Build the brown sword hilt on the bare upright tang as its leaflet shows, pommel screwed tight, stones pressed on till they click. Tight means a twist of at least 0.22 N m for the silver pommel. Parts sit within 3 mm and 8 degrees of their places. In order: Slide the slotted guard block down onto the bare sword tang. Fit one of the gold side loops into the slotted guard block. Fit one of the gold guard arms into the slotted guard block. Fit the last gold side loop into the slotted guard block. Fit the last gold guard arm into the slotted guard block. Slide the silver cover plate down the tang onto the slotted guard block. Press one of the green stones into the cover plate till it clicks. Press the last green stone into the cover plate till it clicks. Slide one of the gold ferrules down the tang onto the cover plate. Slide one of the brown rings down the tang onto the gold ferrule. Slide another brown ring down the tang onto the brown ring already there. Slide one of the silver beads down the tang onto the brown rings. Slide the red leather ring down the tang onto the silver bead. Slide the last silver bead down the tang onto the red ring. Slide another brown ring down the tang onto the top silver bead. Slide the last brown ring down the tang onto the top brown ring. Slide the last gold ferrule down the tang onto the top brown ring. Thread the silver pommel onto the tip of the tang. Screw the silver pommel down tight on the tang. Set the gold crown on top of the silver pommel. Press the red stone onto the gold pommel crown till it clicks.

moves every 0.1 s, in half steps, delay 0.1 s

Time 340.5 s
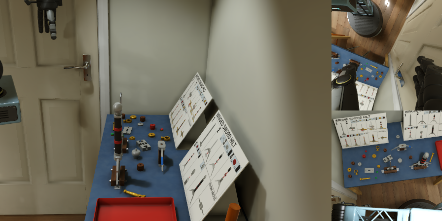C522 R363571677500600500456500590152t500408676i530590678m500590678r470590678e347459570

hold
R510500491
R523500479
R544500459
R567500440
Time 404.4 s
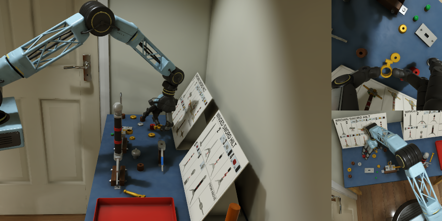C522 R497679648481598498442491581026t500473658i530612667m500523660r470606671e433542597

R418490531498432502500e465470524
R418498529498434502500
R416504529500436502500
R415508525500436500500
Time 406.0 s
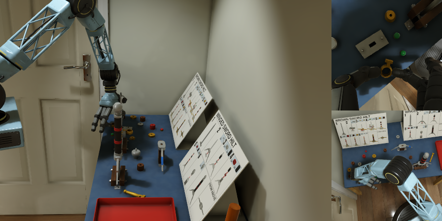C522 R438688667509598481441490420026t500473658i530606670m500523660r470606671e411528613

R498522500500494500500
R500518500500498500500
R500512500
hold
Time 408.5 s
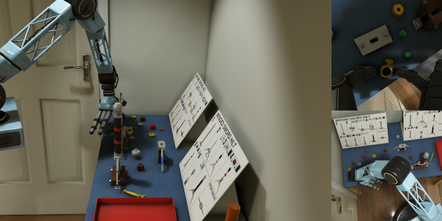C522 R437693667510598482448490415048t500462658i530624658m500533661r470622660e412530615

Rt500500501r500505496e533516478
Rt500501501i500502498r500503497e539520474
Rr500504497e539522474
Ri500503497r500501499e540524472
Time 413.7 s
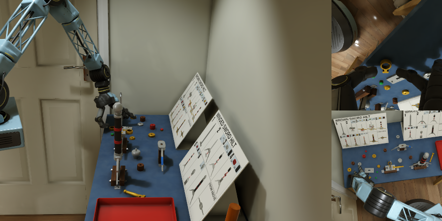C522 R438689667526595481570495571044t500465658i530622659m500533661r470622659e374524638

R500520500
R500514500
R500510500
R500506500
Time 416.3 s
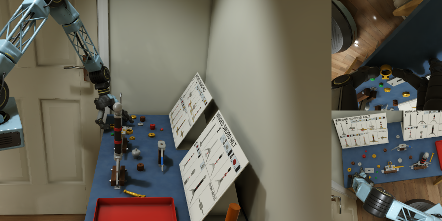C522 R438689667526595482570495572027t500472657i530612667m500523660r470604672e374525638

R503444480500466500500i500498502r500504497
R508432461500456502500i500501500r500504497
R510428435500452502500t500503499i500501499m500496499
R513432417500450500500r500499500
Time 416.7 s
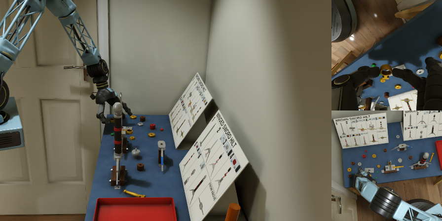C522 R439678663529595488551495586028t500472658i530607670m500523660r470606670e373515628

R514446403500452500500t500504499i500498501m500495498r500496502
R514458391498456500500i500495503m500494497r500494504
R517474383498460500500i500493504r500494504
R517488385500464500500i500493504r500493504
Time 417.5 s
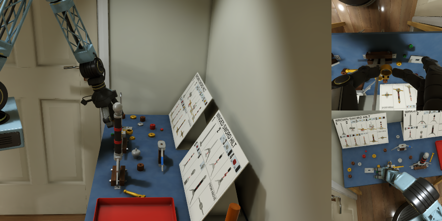C522 R445665623531595505496496600027t500472658i530599675m500523660r470598675e377496593

R505506482i500497501r500498501
Rt500502499i500500499m500496498r500502499
R500500500498500500500i500506497m500497499r500507497
Ri500510495r500510495
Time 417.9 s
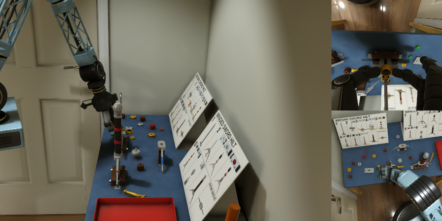C522 R446667618531595506493495600027t500472658i530596676m500523660r470595676e379496591

R500500500500500500500t500502499i500511495r500511494
Ri500508496r500508495
hold
Ri500503498r500504498
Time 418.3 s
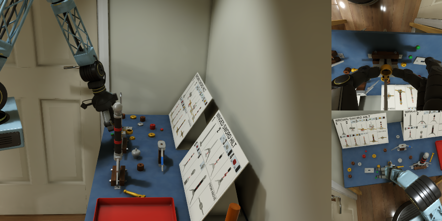C522 R446667618531595506493496600028t500472658i530607670m500523660r470606670e379496591

R500504498500498498500
R500510498498496498500
R498512500
R500510500
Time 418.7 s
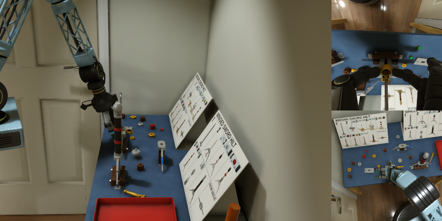C522 R445668618531595506492496600028t500472658i530610668m500523660r470610668e378497594

R500508500
hold
R500502500
R500502498
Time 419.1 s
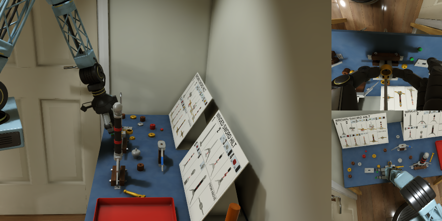C522 R445669618531595506491497600028t500472658i530610668m500523660r470610668e378498597

hold
R500502500
R500502502
R500502504
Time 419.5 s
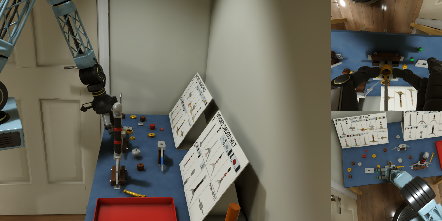C522 R446670618531595506491497600028t500472658i530610668m500523660r470610668e378498597

hold
R500500500
R500502498
hold
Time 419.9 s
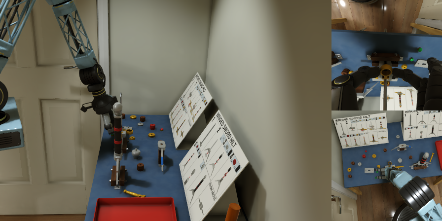C522 R446670618531595506491497600028t500472658i530610668m500523660r470610668e378499598

R500504498
hold
hold
R500500500
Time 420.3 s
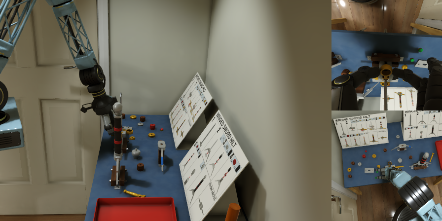C522 R445671618531595506491497600028t500472658i530610668m500523660r470610668e379499599

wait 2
R500502500
R502504500502500498500
R502506500
R500506502
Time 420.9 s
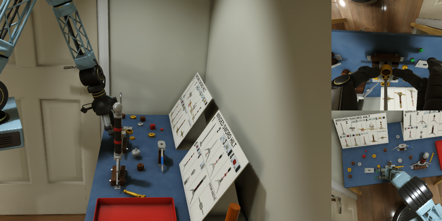C522 R446671618532595506491496600028t500472658i530610668m500523660r470610668e378500600

R500506500
R500506500
R500506500
hold
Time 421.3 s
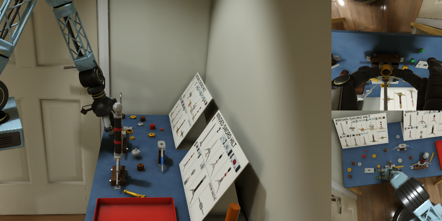C522 R446673618532594506491496600028t500472658i530610668m500523660r470610668e378501603

R500502500
hold
hold
hold
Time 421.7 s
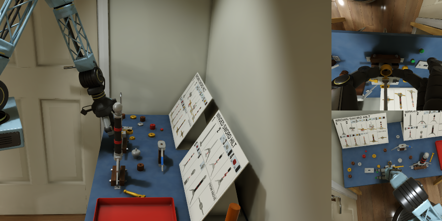C522 R446673618532594507491496600028t500472658i530610668m500523660r470610668e378501604

Rt500501500m500498499
Rt500500499m500499500
Rt500499500m500501500
Rt500499500
Rt500499500m500501500
Rt500498500m500502500
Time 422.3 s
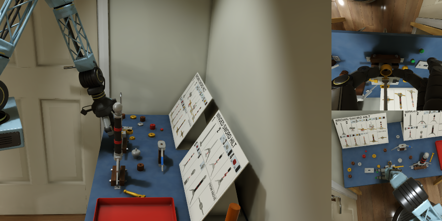C522 R446673618532594506491496600030t500471657i530610668m500524660r470610668e378501604

Rt500494500i500501499m500506500r500501499
Rt500491501i500508495m500509500r500507495
Rt500494501i500511492m500507500r500511492
Rt500498500i500511492r500511491
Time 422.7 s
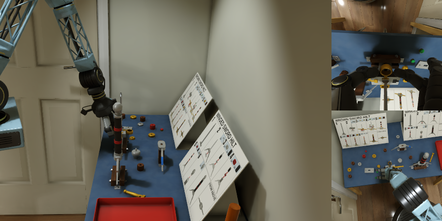C522 R446673618532594506491496600039t500467658i530612667m500529661r470611667e378501604

Rr500508493
Rt500501500i500505496r500505496
Ri500504497m500500499
hold
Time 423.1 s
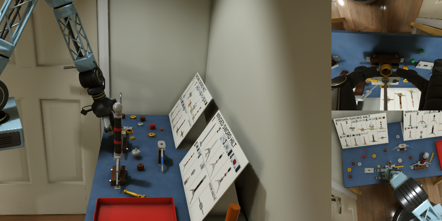C522 R446673618532594506491496600045t500465657i530622659m500533661r470623658e378501604

hold
R496488498
R492476496
R488460495500500502500r500500499
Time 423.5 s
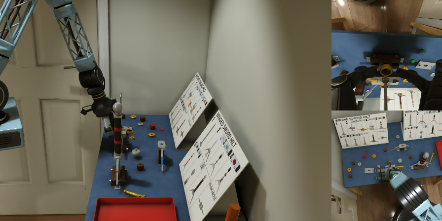C522 R445673618532594506491496600044t500465658i530624657m500533660r470624657e378501603

R486448493500500504500
R485440491500500504500r500501499e484460405
R487440489500500504500r500505496e477466415
R487442491498500506500r500505496e472472426
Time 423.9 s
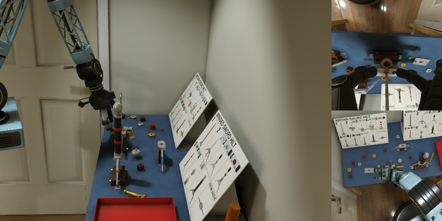C522 R443662617531595507491496600044t500465658i530624657m500533660r470621661e374493587

R491442486498502506500r500503497e466476436
R493434482500502506500e454476441
R498416472500504508500e438474434
R506400460501504510500r500503497e428474430
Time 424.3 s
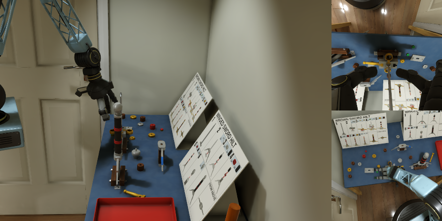C522 R441649614528596506492496600044t500465658i530624657m500533660r470623658e366487573

R515390445501508512500
R524390434499510514500
R536398424499512514500
R545406415499512512500
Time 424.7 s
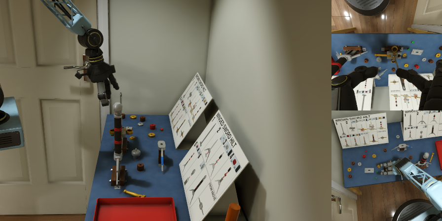C522 R443628603521598505497495600044t500465658i530624657m500533660r470622659e351483560

R552418405501514512500
R556430398501516512500
R562448392501520512500
R563464388499520510500
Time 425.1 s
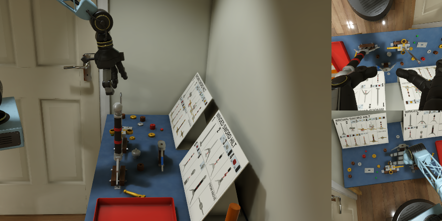C522 R452610584514599505507494600044t500465658i530624657m500533660r470623659e346482555

R565484384499522510500
R563504384501522510500
R559528386500524508500
R554548393500524506500
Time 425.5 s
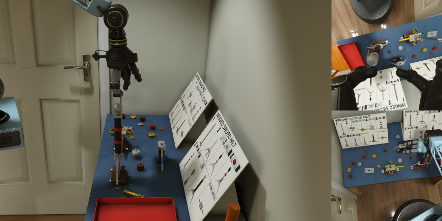C522 R465606560507600504522495597044t500465658i530624657m500533660r470623659e357484555

R546570403500526506500
R541588411500526504500
R534602424500524502500
R526610436500524500500
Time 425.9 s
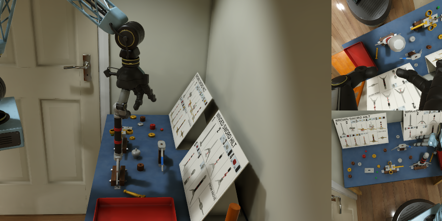C522 R475619539502600505540495592044t500465658i530624657m500533660r470623659e376488554

R519620449498524500500
R516626459498524500500
R510628469500522498500
R507628476500522496500
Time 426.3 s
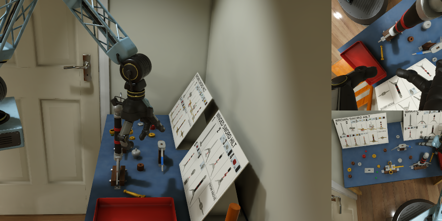C522 R479644528501600505555496583044t500465658i530624657m500533660r470623659e396497552

R501628484498524498500
R500622492498524498500
R500604498498522498500
R498582498498520496500
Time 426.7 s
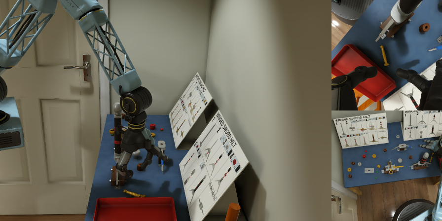C522 R480667524502600504567496574044t500465658i530624657m500533660r470623659e413509549

R498556500500518496500
R498534502500512498500
R498514502500506500500
hold
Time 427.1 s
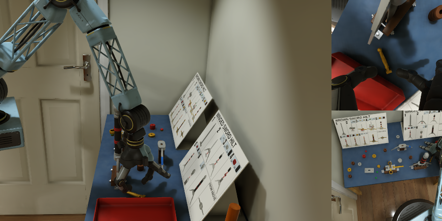C522 R480683523504600503577495564044t500465658i530624657m500533660r470623659e421515547

hold
hold
R500500500t500505500m500497500r500502498
Rt500507500m500495500
hold
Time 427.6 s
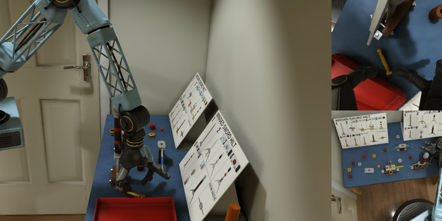C522 R479684524504600503577495563044t500466658i530624657m500533660r470623659e422516548

Rt500505500m500495501
Rm500496500
Rt500502500m500495500
Rt500499500m500499500
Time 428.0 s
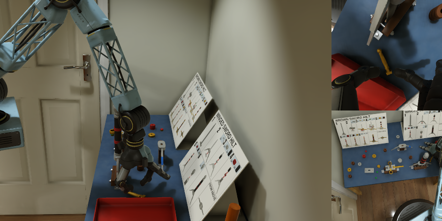C522 R479684523504600503577495563031t500472658i530624657m500527660r470622660e422516548

Rt500500499i500498502m500497499r500502498
Ri500501500m500499500r500503497
hold
Rt500502499i500498501m500497499r500502498
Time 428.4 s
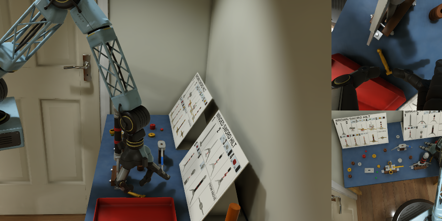C522 R479684523504600503577495563028t500472657i530625657m500524660r470621660e422516548

Rt500501500i500499500m500500501r500504496
R500508500m500498500r500504497
R500520500500502498500t500501501i500503497m500501501r500505496
R498530500i500503497r500505496
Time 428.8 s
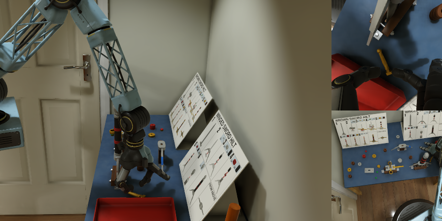C522 R480685524504600503577495563026t500473657i530619662m500523660r470622660e422516547

R498532500i500503497m500501500r500502498
R500528500498500500500i500506495
R500524500
R498518500
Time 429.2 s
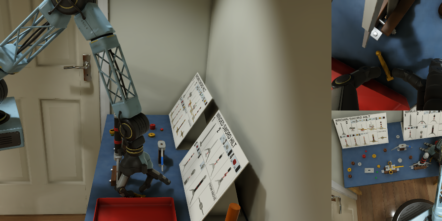C522 R479691523504600502578495562026t500474658i530619662m500523660r470625657e426520546

R500512498
R500508500
hold
hold
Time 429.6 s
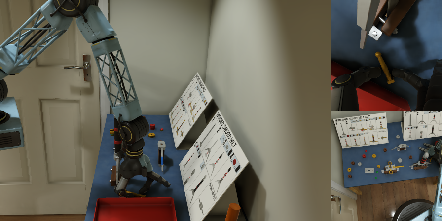C522 R479693523504600502578495562026t500474658i530624657m500523660r470625657e427521545

Rt500503500m500497500
Rt500505500m500495500
hold
Rm500495500
Rt500503501m500495500
Rm500495500
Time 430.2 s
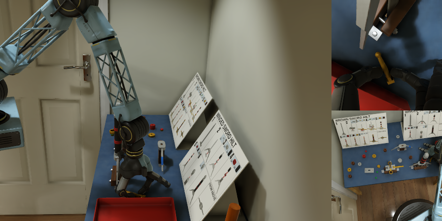C522 R479694523504600502578496562017t500478657i530624657m500519660r470625657e427522546

Rt500503500m500495500
Rt500504500m500495500
Rt500499500m500499499
Rt500501499i500498502m500497498r500495504
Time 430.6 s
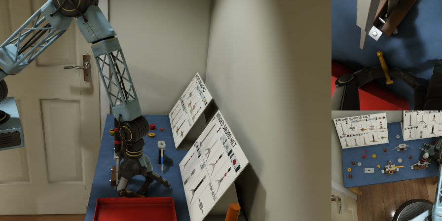C522 R479693523504600502578496562010t500480658i530624657m500514660r470625657e427521546

Ri500494505r500493506
Rt500502499i500492506m500496498r500493506
Ri500493506r500492506
Ri500493505r500492506
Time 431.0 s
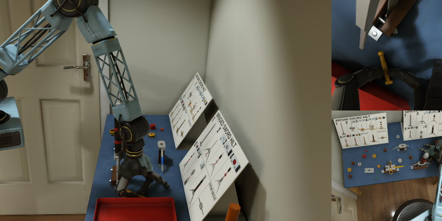C522 R479694523504600502578495562009t500481657i530619662m500513660r470619662e427522546

Ri500492506r500492506
Ri500496503r500492505
Rt500502500i500496503r500495503
Ri500497502
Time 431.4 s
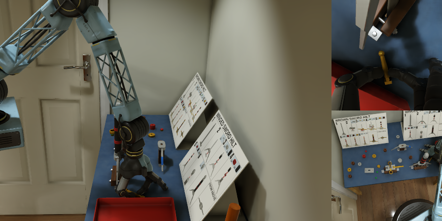C522 R479694524504600502578495562009t500481657i530613667m500513659r470612667e427521545

R498498500500500500500i500498501m500497499r500495503
R498492500
R500486500i500498501m500497499
R502480500500496500500t500502499i500497502m500497499
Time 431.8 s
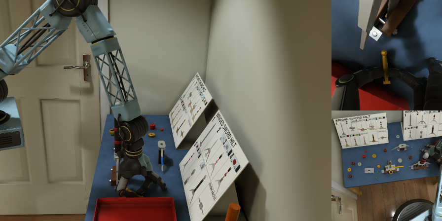C522 R479693524505600503578495563007t500482657i530610668m500512659r470608670e427521545

R502478502500486500500i500496502m500497499
R500482506500472502500
R507484516498454502500t500502499
R516484525498436500500i500499501
